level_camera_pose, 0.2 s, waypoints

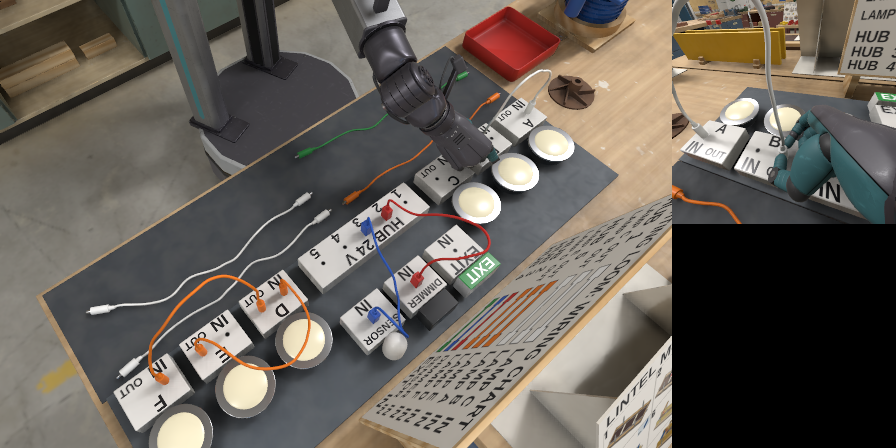R 285 719 578, 42 77 48, 62 14 -77, 0, tips 19 33 105, 19 59 103, 7 33 71, -8 29 64, -17 30 57. Base. Camera 769, 1 87 49, 100 -1 0
R571680394542577548562514423000t500500500i500500500m500500500r500500500l500500500 B500500500

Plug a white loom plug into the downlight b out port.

R571680394542577548562514423012t499491499i498510502m500502508r499500506l500500505
